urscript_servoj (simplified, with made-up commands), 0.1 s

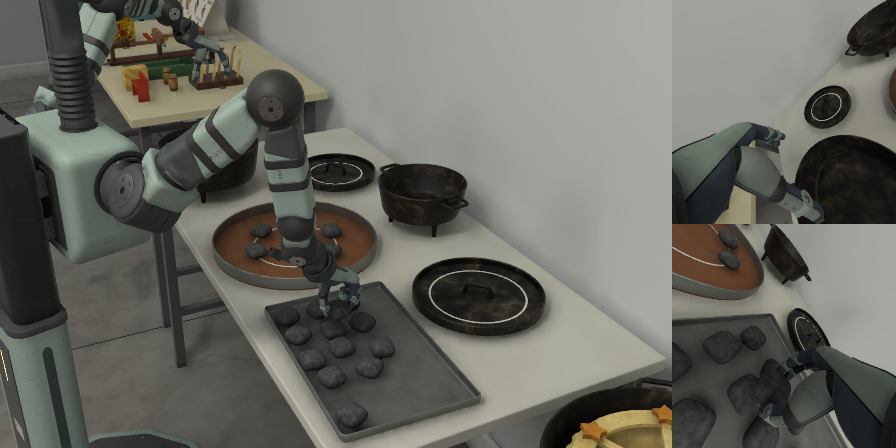R joints 146 32 -33 136 -24 27 -51, 377 -356 816, 0 -1 -100, 100 -1 0, 39, tips 12 13 104, 20 64 105, 5 64 105, -8 36 47. L joints 147 3 -46 83 -46 -24 2, 564 396 1069, 1 0 -100, -100 -1 -1, 81, tips 13 11 103, 20 -89 104, 5 -89 105, -9 -34 56. Torso joints 658. Base. Camera -445 -1361 1675, 56 69 -46, 78 -63 0
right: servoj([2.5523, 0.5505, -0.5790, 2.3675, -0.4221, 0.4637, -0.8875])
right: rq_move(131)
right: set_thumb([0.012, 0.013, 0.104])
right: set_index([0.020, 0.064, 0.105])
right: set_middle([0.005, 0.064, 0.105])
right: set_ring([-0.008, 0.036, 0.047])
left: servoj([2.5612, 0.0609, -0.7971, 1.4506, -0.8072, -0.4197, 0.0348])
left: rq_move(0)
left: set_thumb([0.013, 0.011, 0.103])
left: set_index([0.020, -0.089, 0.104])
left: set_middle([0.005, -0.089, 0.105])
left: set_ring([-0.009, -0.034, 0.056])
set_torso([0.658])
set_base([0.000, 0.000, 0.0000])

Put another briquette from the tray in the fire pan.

right: servoj([2.4892, 0.4765, -0.4215, 2.3698, -0.4026, 0.4572, -0.8969])
right: rq_move(178)
right: set_thumb([0.013, 0.030, 0.101])
right: set_index([0.019, 0.055, 0.104])
right: set_middle([0.005, 0.056, 0.103])
right: set_ring([-0.008, 0.035, 0.048])
left: set_thumb([0.013, 0.010, 0.103])
set_base([0.000, 0.000, 0.0002])
